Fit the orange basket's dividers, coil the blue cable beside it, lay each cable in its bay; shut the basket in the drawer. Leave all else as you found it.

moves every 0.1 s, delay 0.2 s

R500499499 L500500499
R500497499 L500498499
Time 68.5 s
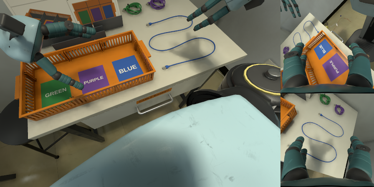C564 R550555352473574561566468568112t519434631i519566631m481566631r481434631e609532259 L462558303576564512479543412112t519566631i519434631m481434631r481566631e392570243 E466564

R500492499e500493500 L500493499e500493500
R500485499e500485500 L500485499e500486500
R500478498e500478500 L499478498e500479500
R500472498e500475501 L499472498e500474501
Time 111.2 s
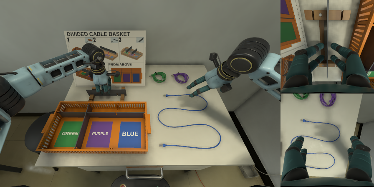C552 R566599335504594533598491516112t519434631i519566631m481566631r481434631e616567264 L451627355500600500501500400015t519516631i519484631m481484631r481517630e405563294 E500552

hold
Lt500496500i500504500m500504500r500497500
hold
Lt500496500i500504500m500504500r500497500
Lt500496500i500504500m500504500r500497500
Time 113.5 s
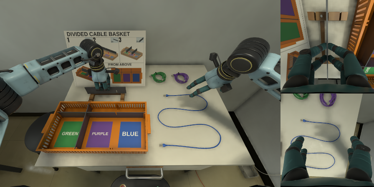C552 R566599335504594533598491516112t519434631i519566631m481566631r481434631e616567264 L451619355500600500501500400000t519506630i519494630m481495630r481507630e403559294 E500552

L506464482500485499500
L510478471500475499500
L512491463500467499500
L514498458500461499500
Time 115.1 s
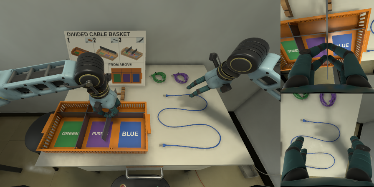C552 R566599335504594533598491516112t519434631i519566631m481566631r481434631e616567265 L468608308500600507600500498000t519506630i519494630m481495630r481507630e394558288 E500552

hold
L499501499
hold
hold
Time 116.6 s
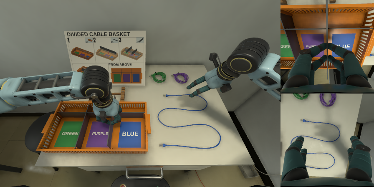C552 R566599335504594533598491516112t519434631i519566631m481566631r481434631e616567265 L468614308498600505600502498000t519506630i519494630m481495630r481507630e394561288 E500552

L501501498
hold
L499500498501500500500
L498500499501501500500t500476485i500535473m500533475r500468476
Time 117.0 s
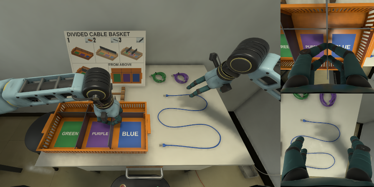C552 R566599335504594533598491516112t519434631i519566631m481566631r481434631e616567265 L468615307498600506600502498000t519506630i519494630m481495630r481507630e395561288 E500552

L498500499501502500500
L499501498501501500500
L500501497501500500500
L500502496501499500500
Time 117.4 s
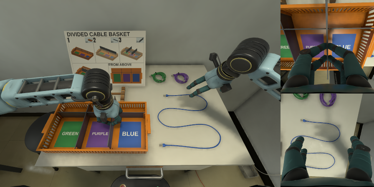C552 R566599335504594533598491516112t519434631i519566631m481566631r481434631e616567265 L468615307498600507600502497000t519506630i519494630m481495630r481507630e394561288 E500552

L499502496500499500500
L499502497499499500500
L499502499497499500500
L500502500497500500500
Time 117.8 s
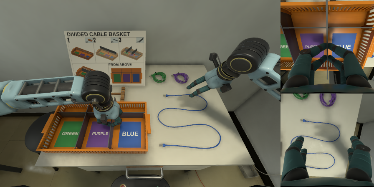C552 R566599335504594533598491516112t519434631i519566631m481566631r481434631e616567265 L468616306498600507600502498000t519506630i519494630m481495630r481507630e394562287 E500552

L500502500497501500500
L501501500
L501501499499502500500
hold
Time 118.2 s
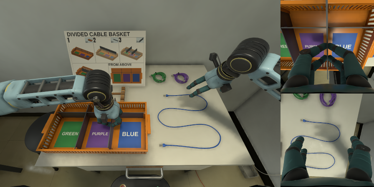C552 R566599335504594533598491516112t519434631i519566631m481566631r481434631e616567265 L468616307498600503600502498000t519506630i519494630m481495630r481507630e395562288 E500552

L499500499499500500500
L498500500499498500500
L498500500
L499501500499499500500
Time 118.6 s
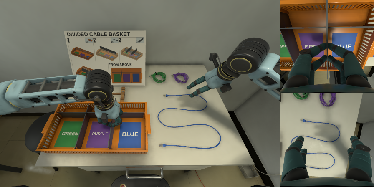C552 R566599335504594533598491516112t519434631i519566631m481566631r481434631e616567265 L468617307498600502600502498000t519506630i519494630m481495630r481507630e395562288 E500552

L500503500499500500500
L500504500
L499505500499500500500
L499506500
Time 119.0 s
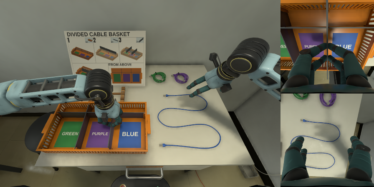C552 R566599335504594533598491516112t519434631i519566631m481566631r481434631e616567265 L468618307498600501600502498000t519506630i519494630m481495630r481507630e395563288 E500552

L500507499
L500507499
L501506499
L502505499
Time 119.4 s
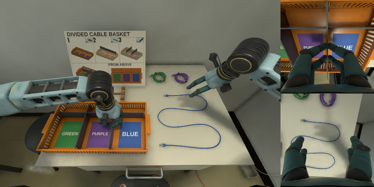C552 R566599335504594533598491516112t519434631i519566631m481566631r481434631e616567265 L468620307498600501600502498000t519506630i519494630m481495630r481507630e395564288 E500552

L503504499
L502504499
L499503500
L496502500
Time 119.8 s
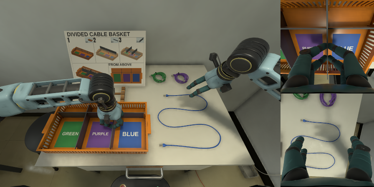C552 R566599335504594533598491516112t519434631i519566631m481566631r481434631e616567265 L469622307498600500600502498000t519506630i519494630m481495630r481507630e396565288 E500552

L495501499
L494501499
L496501499
L498502499
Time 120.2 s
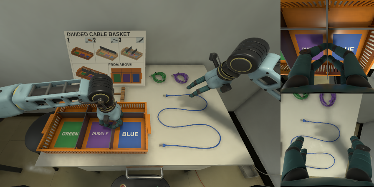C552 R566599335503594533598491516112t519434631i519566631m481566631r481434631e616567265 L467623307498600501600502498000t519506630i519494630m481495630r481507630e395565287 E500552

L500503499
L501504499
L502505499
L502506499
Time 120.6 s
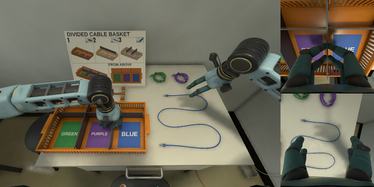C552 R566599335504594533598491516112t519434631i519566631m481566631r481434631e616567265 L468624307498600501600502498000t519506630i519494630m481495630r481507630e395565287 E500552

L501507499
L500507499
L500506499
L500506499
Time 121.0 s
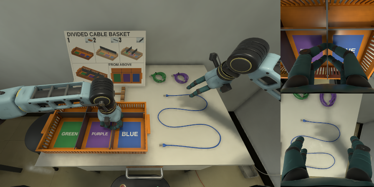C552 R566599335504594533598491516112t519434631i519566631m481566631r481434631e616567265 L468627307498600500600502498000t519506630i519494630m481495630r481507630e395566287 E500552

L500506500
L500506500
L500505499
hold
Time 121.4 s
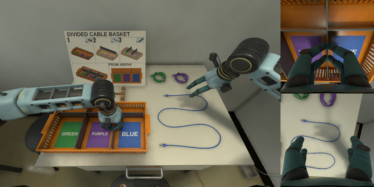C552 R566599335504594533598491516112t519434631i519566631m481566631r481434631e616567265 L468628307498600501600502498000t519506630i519494630m481495630r481507629e396567287 E500552

Lt500477486
L500500500
hold
hold
hold
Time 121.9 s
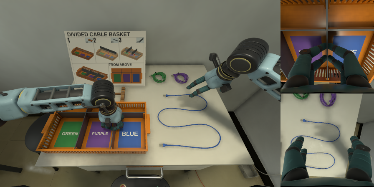C552 R566599335504594533598491516112t519434631i519566631m481566631r481434631e616568265 L468628307498600501600502498000t519506630i519494630m481495630r481507629e396567287 E500552

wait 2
Lt500485492i500523485m500522487r500479487
Lt500497499i500504498m500504498r500496498
Lt500502500i500498500m500498500r500502500
Lt500504500i500497500m500496500r500504500
Lt500507500i500493500m500493500r500507500
Lt500508500i500492500m500492500r500509501
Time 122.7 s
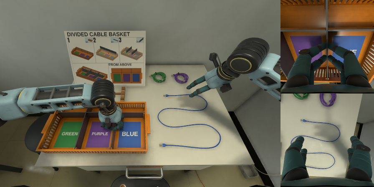C552 R566599335504594533598491516112t519434631i519566631m481566631r481434631e616568265 L468628307498600501600502498000t519508630i519491631m481492630r481509630e396567287 E500552

Li500494500r500505501
Lr500502501
L499497498t500501501m500499501
L499491499t500500501
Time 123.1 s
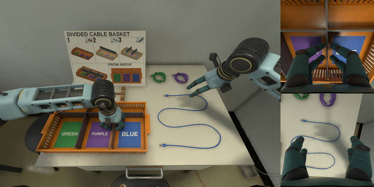C552 R566599335504594533598491516112t519434631i519566631m481566631r481434631e616567265 L468628307498600501600502498015t519516630i519484631m481485630r481516630e396567287 E500552

L499484499
L500477499
L500469499
L500456499
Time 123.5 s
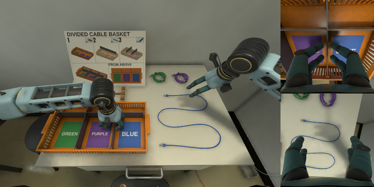C552 R566599335504594533598491516112t519434631i519566631m481566631r481434631e616567265 L468625307498600501600502498016t519516631i519484631m481484631r481516631e395565287 E500552

L499453499
L499467499
hold
hold
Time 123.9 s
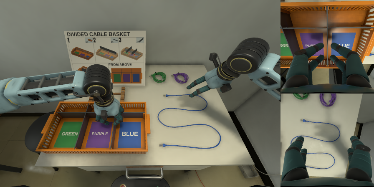C552 R566599335504594533598491516112t519434631i519566631m481566631r481434631e616567265 L468609307498600501600502498016t519516631i519484631m481484631r481516631e395560288 E500552

hold
hold
L500499499t500501500i500499501m500498500r500502501
Lt500511503i500489504m500488503r500512504
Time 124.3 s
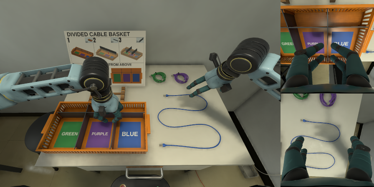C552 R566599335504594533598491516112t519434631i519566631m481566631r481434631e616567265 L468608307498600501600502498016t519516631i519484631m481484631r481516631e395560289 E500552

Lt500528504i500471505m500471504r500529505
Lt500539501i500459501m500458501r500542501
Lt500537497i500460497m500460497r500540497
Lt500525495r500527495
Lt500513497
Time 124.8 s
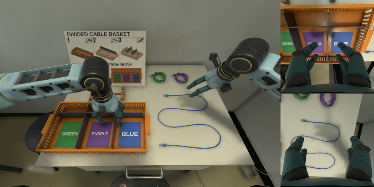C552 R566599335504594533598491516112t519434631i519566631m481566631r481434631e616567265 L468608307498600501600502498077t519548635i519454635m481454635r481546636e395559289 E500552

Lt500505499
hold
hold
hold
